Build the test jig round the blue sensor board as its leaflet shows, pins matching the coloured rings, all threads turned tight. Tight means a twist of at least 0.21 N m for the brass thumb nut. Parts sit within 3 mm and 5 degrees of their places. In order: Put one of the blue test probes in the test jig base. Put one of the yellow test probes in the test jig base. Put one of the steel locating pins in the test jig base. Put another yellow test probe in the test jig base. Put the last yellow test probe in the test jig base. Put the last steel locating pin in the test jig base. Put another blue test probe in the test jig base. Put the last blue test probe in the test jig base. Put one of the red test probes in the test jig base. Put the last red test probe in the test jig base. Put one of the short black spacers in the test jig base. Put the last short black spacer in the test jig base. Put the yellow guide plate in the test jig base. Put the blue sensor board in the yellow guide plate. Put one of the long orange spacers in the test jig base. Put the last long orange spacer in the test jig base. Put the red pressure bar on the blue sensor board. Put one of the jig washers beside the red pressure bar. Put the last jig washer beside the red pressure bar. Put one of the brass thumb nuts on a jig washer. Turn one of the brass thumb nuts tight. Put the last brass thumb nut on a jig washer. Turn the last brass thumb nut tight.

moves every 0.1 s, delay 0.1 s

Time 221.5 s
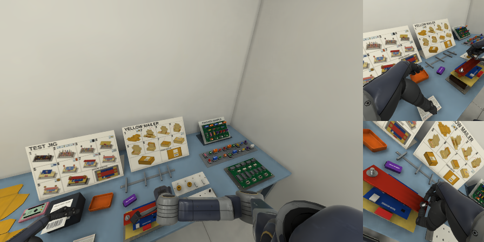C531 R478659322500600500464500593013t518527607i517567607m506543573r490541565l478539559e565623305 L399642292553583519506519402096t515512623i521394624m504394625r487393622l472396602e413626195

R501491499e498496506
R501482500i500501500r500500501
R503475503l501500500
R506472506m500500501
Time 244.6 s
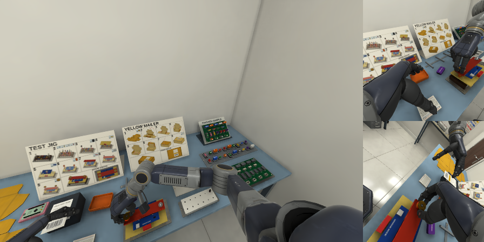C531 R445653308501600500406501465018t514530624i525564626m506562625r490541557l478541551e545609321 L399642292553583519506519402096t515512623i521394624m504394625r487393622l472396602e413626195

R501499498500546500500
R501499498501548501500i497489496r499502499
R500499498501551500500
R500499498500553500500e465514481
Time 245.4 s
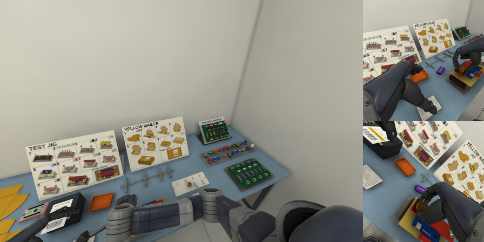C531 R445653308500600499461501592019t515529624i524563625m506561625r490543555l478541551e528622306 L399642292553583519506519402096t515512623i521394624m504394625r487393622l472396602e413626195

R500498498501532500500
hold
hold
hold
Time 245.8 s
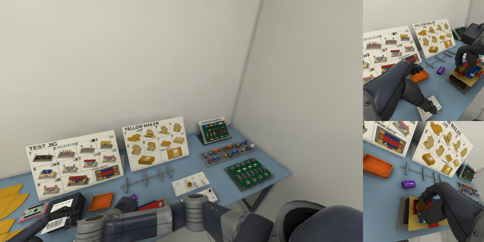C531 R445653308500600500508500600019t514529624i524564625m505562625r490543555l478541551e516620300 L399642292553583519506519402096t515512623i521394624m504394625r487393622l472396602e413626195

R500499499t504513497i498492498m500496498
R500499500500497501500t501504499i499497499m500499499
R500499500500478501500t500499500i500501500m500501500e519502511
R500499500500457500500t500498500i501502500m500502500
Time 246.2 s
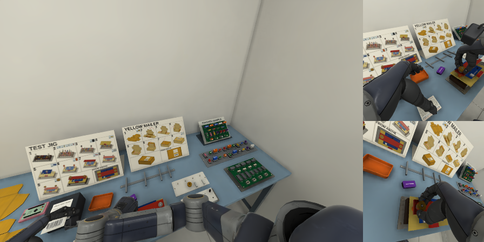C531 R445653308500600500507500600019t514528624i524564626m505562625r490543555l478541551e517621300 L399642292553583519506519402096t515512623i521394624m504394625r487393622l472396602e413626195

R501499499500447500500t500497500i500503500m500503500e546504517
R501499499500446500500t500497500i500505500m500504500
R501500499500446500500t500496500m500506500r500498504l500499504e543496516
R501500499500446500500t500498500i500503500l500499503
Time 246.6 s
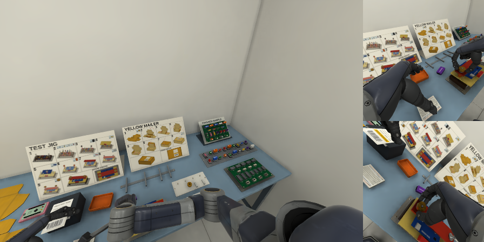C531 R444653308500600500438500579027t515525624i524567626m505566625r490543555l478541551e534622308 L399642292553583519506519402096t515512623i521394624m504394625r487393622l472396602e413626195

R502499499500448501500m501503501r500498507l501498505
R502499499499450501500r500500504l500500503e518476523
R501499500499452500500t500501500m501500500r500500502l500500503
R501499501499454500500r500500502l500500502
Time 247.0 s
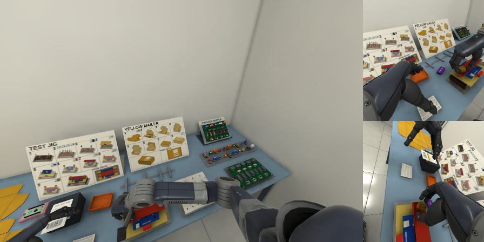C531 R445653308501600500401501511033t515523624i524570626m506571626r490541562l478540556e547615316 L399642292553583519506519402096t515512623i521394624m504394625r487393622l472396602e413626195

R501499500499454500500r500500502
R501499500500453500500r500500502l501500501
R500499499500451501500r500500502l501500501
R500499499499448501500
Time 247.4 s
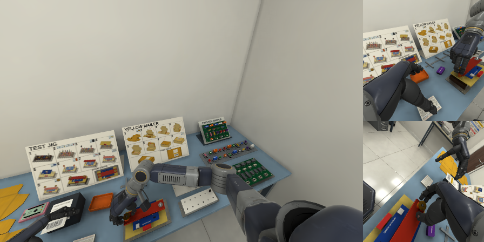C531 R445653308501600500417501444032t515523624i524570626m507570625r490541564l478540558e541606323 L399642292553583519506519402096t515512623i521394624m504394625r487393622l472396602e413626195

R501499499499446500500r500499501l500500501
R501499499500446500500l500499501
R501499499500446501500e442472486
R501499499500446501500
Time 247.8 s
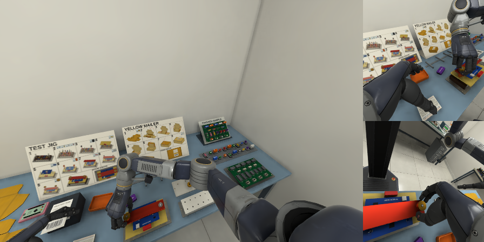C531 R445653308501600500484500401032t515524624i524570626m507570625r490540566l478539559e519598321 L399642292553583519506519402096t515512623i521394624m504394625r487393622l472396602e414626195

R501499500501453500500
R502499500501474500500
R503499500500492500500
hold
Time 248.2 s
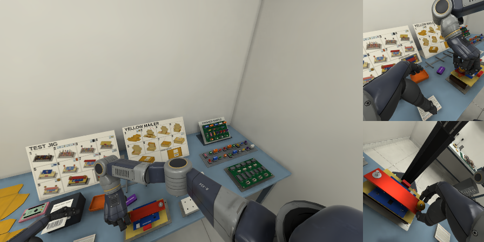C531 R445653308500600500546500411032t515524624i524570626m507570625r490540566l478539560e501589313 L399642292553583519506519402096t515512623i521394624m504394625r487393622l472396602e414626195

Rt500505500i500494500m500495500
hold
Rt500505500i500494500m500495500
Rt500502500i500494500m500495500
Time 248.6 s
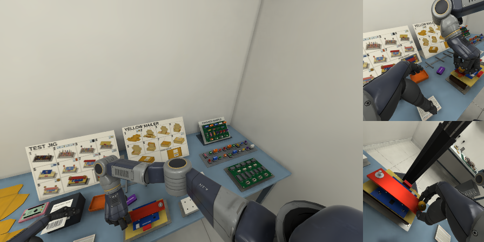C531 R445653308500600499547499412024t515527624i524566626m507567625r490540566l478539560e500589312 L399642292553583519506519402096t515512623i521394624m504394625r487393622l472396602e414626195

Rt500499500i500499500m500495500
Rt500505499i499497499m500499499
Rt501512497i499495498m499497498r500501498l501501498
Rt501515496i499494498m499496498r500500497
R501500499501507500500t501512497r500500497l501501497
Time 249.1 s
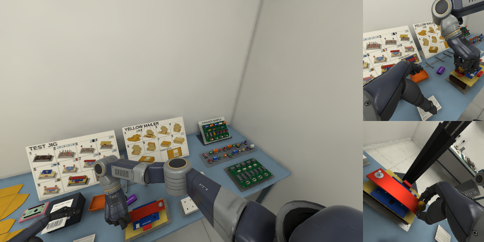C531 R445653308500600500547500412021t515528624i524564626m506565625r490540565l479539559e500589313 L399642292553583519506519402096t515512623i521394624m504394625r487393622l472396602e414626195

R501500499501527500500i499493498m500495498r500500497
R501500499500545500500t501512497m500494498r500500497l500500498e545518523
R502500499500553501500t501513497i498492498r500500497l500500498
R502500499500554501500t501515496m500493498r500500497l500500498e558523517
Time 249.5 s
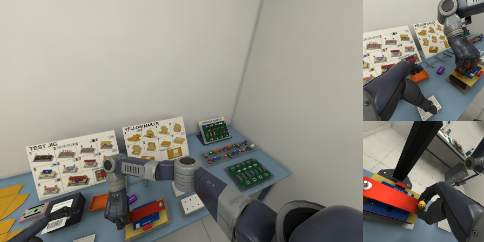C531 R445653308501600501511501401020t515529624i525563625m506564625r490540562l479540556e511594319 L399642292553583519506519402096t515512623i521394624m504394625r487393622l472396602e414626195

R501500500499554500500t502516496i498492498l500501498
R500500500499554500500m500492497r500501497l500501498
R501500499500553500500l500501498
R501500499501551500500l500501498e535523489
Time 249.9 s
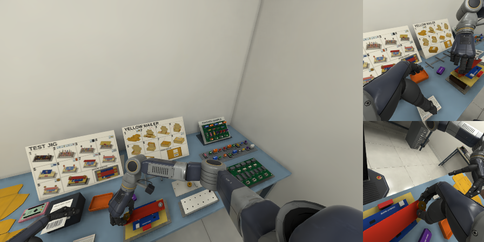C531 R445653308501600500434500425019t515529624i524563626m506564625r490541558l478541553e535604323 L399642292553583519506519402096t515512623i521394624m504394625r487393622l472396602e413626195

R501500499500550500500
R501500499500548501500r500501499
R500500499500548500500
R500499500500549500500
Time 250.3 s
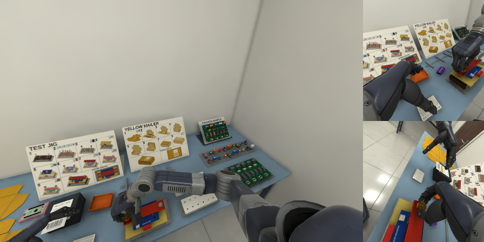C531 R445653308500600500400500491019t514529624i524563626m507564625r490541557l478542551e547613318 L399642292553583519506519402096t515512623i521394624m504394625r487393622l472396602e413626195

R500499500500550500500t502516495r499501499
R500500500501553500500
R501500500501555499500e461509483
R501499500500555499500
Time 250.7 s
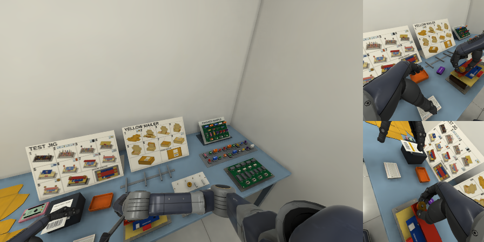C531 R444653308500600499422500562019t514529624i524562625m507564625r490542556l478542551e540622309 L399642292553583519506519402096t515512623i521394624m504394625r487393622l472396602e413626195

R501499500501554499500
R501499500501554499500e450492484
R501499500501541499500
R502499499500519499500
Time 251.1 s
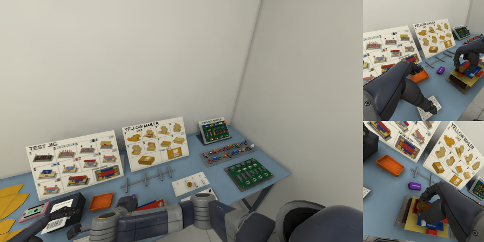C531 R444653308499600500493500600019t513529624i524562625m507564625r489543556l478542551e520622302 L399642292553583519506519402096t515512623i521394624m504394625r487393622l472396602e413626195

Rt505516495r500501500
hold
hold
R501499499
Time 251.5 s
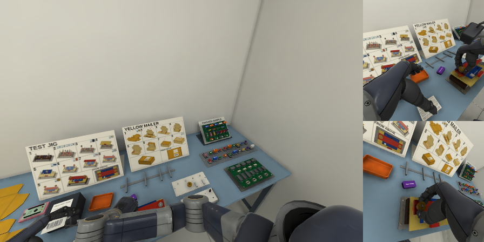C531 R445653308499600500509500600019t515529624i524562626m507564625r490543556l478542551e516621300 L399642292553583519506519402096t515512623i521394624m504394625r487393622l472396602e413626195

Rt502511497i499495498m500495498
Rt500503499i500498499m500498499
R501499500501495500500t500499500i500501500m500501500
R501500500501475500500t500498500i500502500m500502500
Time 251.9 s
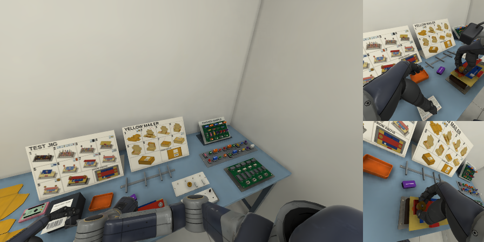C531 R445653308500600500508500600021t515528624i524563625m507565625r490543556l478542551e516621300 L399642292553583519506519402096t515512623i521394624m504394625r487393622l472396602e413626195

R501500500500455500500t500497500i500503500m500504500e539506516
R502499500500447500500t500496500i500505500m500505500
R502500499500446500500t500496500i500506500r500500503l500500503e547501516
R502500498500446500500t500498500r500498506l501498505
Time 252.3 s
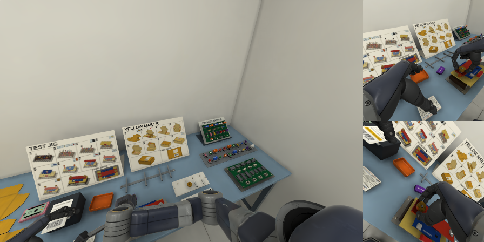C531 R444653308500600500445500584029t515524624i524567625m507569625r490543556l478542551e530623305 L399642292553583519506519402096t515512623i521394624m504394625r487393622l472396602e413626195

R501499499500446500500i500502500r501496505l500499503
R501499499500448501500t500501500r500498505l501498504e527482522
R501500500499450500500r500499505l501499504
R502499501499452500500r500501503l501499503
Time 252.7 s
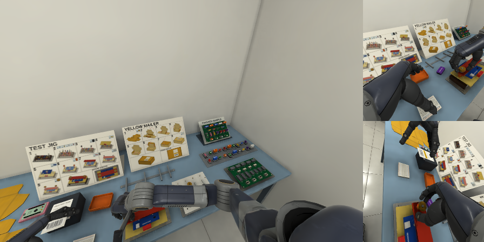C531 R445653308501600501402500518033t515523624i524571625m507570625r490540563l478540557e545619313 L399642292553583519506519402096t515512623i521394624m504394625r487393622l472396602e413626195

R501499501499454501500r500500502l500500502
R501499500499454500500l500500501
R501498500499452500500
R500498500499450501500
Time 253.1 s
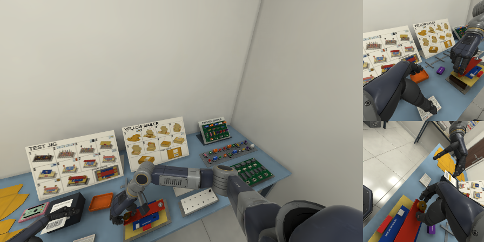C531 R445653308501600501414501449032t515523624i524571625m507570625r490540566l478539559e544608321 L399642292553583519506519402096t515512623i521394624m504394625r487393622l472396602e413626195

R500499499499448501500
R500499499500447501500
R501499499500446501500e443473493
R501499499500446500500
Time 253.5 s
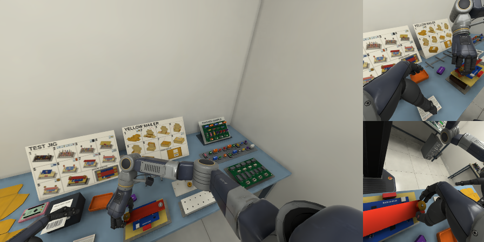C531 R445653308500600500476500403032t515523624i524571625m507570625r490540566l478539559e525601322 L399642292553583519506519402096t515512623i521394624m504394625r487393622l472396602e413626195

R501499500501446500500
R502499499500454500500
R502499499500476500500
R503500501501493500500
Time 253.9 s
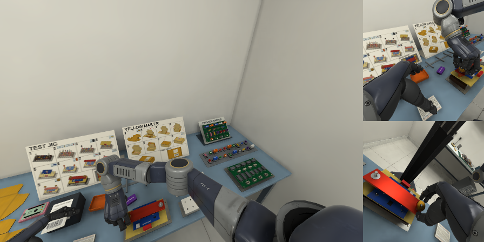C531 R445653308500600499546499411032t515523624i524571625m507570625r490540566l478539559e502590313 L399642292553583519506519402096t515512623i521394624m504394625r487393622l472396602e414626195

hold
R502500500t500505500i500495500m500495500
hold
Rt500505500i500495500m500495500
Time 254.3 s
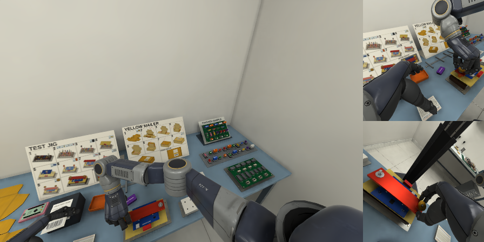C531 R445653308500600499548499412027t515526624i524568626m507568625r490540566l478539559e500590312 L399642292553583519506519402096t515512623i521394624m504394625r487393622l472396602e413626195

Rt500504500i500494500m500495500
Rt500499500i500499500m500495500
Rt500502499i499498499m500499499
Rt501509497i499496498m499497498r500500498l500500499
Rt501513497i499494498m499496498r500500497l501500497
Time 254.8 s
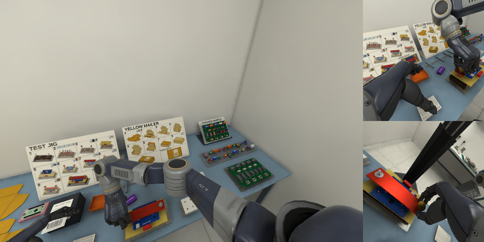C531 R445653308500600500547500412022t515527624i524565625m507564625r490540566l478539559e500590312 L399642292553583519506519402096t515512623i521394624m504394625r487393622l472396602e414626195

R501499500500509500500t501511497
R502500500500530500500r500500497l501501497e528509518
R502500499500547501500i499493498r500500497
R502499499500553501500t501511497i498492498m500495498l500500498
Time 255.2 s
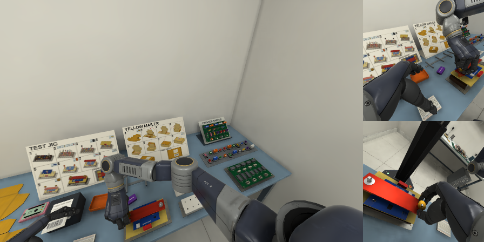C531 R445653308500600500519500402019t515530624i524565625m506564625r490540562l479540556e506592316 L399642292553583519506519402096t515512623i521394624m504394625r487393622l472396602e414626195

R502499499500554500500t502513497i498492498r500500497l500500498e557525514
R501499499500554500500t503514496i498491498m500494498l500500498
R501500499500554500500r500501497l500501498e551521502
R502500499500553500500l500501498
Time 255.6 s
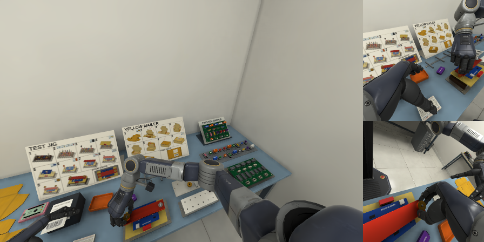C531 R445653308500600501441501419019t514530624i524565625m506563625r490540559l479540553e530602323 L399642292553583519506519402096t515512623i521394624m504394625r487393622l472396602e413626195

R502500498500551501500e534525487
R501500499500549501500r500501499l500501499
R501499499500547500500
R501499498500548500500
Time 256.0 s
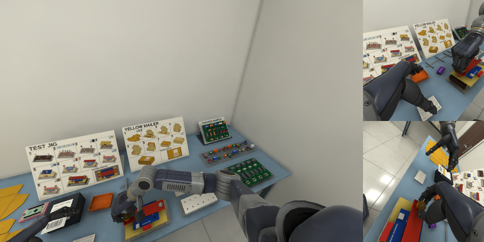C531 R445653308500600500401500483019t514530624i524565625m506563625r490541557l478541552e546612319 L399642292553583519506519402096t515512623i521394624m504394625r487393622l472396602e413626195

R500499498500549500500r499501499l500500499
R500499499500551500500
R500499499500553500500
R500499499500554500500
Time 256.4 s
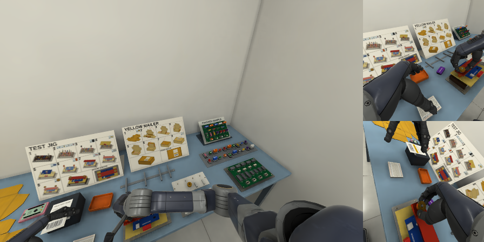C531 R444653308500600500417500555019t514529624i524564625m506563625r490542556l478542551e543621310 L399642292553583519506519402096t515512623i521394624m504394625r487393622l472396602e413626195

R500499499501554499500e453500486
R500499499501555499500
R500499500500554499500
R501499499500538499500t505515496i499493498r500501500e463490489
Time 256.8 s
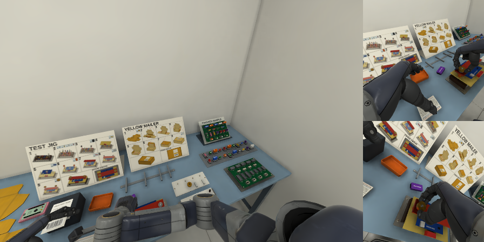C531 R444653308499600500484500599019t513529624i524564625m506563625r490542556l478541551e525623302 L399642292553583519506519402096t515512623i521394624m504394625r487393622l472396602e413626195

R501498499501516499500
hold
hold
R500499499499500499500t505514496m500496498
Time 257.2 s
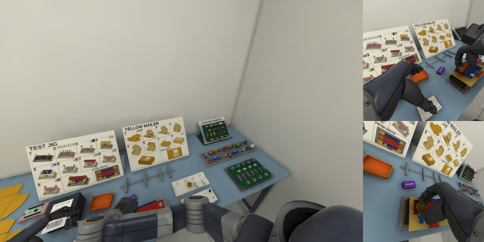C531 R445653308499600501508499600019t514529624i524564625m506562625r490543556l478541551e517621299 L399642292553583519506519402096t515512623i521394624m504394625r487393622l472396602e413626195

R500499499499496498500t502506499i499497499m500498499
R500499499499477498500t499500500i500501500m500501500
R500500499500457499500t500498500i500502500m500502500
R501500499500447500500t500497500i500503500m500503500e545506516
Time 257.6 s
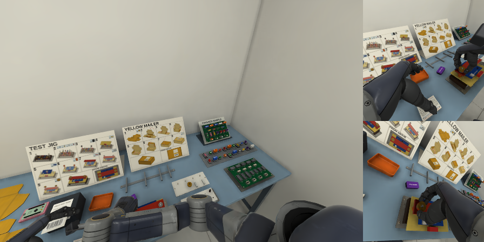C531 R445653308501600500485500599022t513527624i524564625m505564625r490543556l478541551e520622301 L399642292553583519506519402096t515512623i521394624m504394625r487393622l472396602e414626196

R502500499500445499500t500497500i500504500m500503500
R502500499500445499500t500497500i500505500m500505500r500499502l500499501e542497516
R502500499500446500500t501497500i500503500r500500504l501498505
R502500499500448500500t501499500m501503500r500499504l501499504
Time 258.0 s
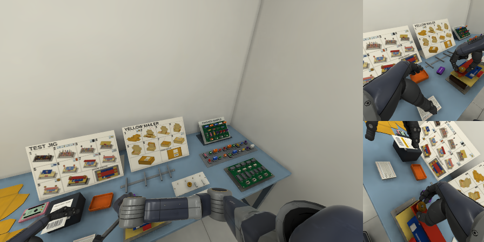C531 R444653308501600501417500556030t514524624i524569625m505569625r490542557l478541551e538623308 L399642292553583519506519402096t515512623i521394624m504394625r487393622l472396602e413626195

R501500499499450500500r500498507l501498504
R501500500499451500500l501499504
R502500500499452500500
R502500500499453499500r500500502l500501503
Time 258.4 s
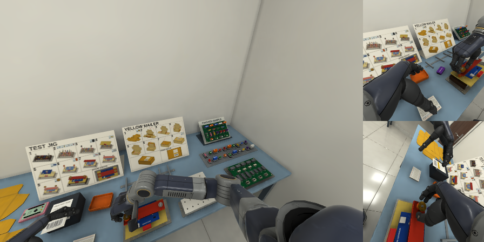C531 R445653308501600502401501483032t514523624i524570625m506570625r490540564l479539557e546615316 L399642292553583519506519402096t515512623i521394624m504394625r487393622l472396602e413626195

R501499500500452500500l500500501
R500498500499450501500l500500501
R500498499499448500500
R501499499500446500500e449473501
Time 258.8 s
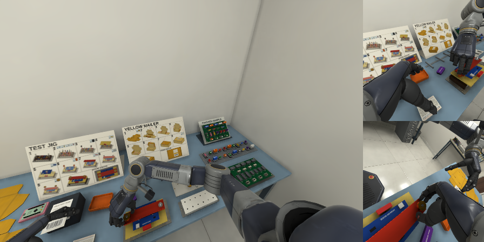C531 R445653308500600501439501421032t514523624i524570625m506570625r490540566l478539559e536607321 L399642292553583519506519402096t515512623i521394624m504394625r487393622l472396602e413626195

R501499499500446501500
R501499500500446501500
R501500499500446500500
R501499499500455500500
